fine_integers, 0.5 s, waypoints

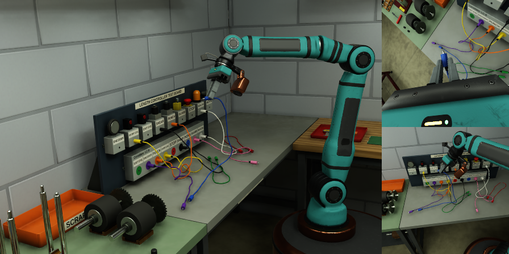R 362 448 361, 7 56 -83, 89 -41 -20, 13. Camera -695 1761 668, 64 -72 -25, -75 -65 -5
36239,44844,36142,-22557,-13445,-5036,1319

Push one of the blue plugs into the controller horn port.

47647,28635,26412,-24877,-7988,-6184,19
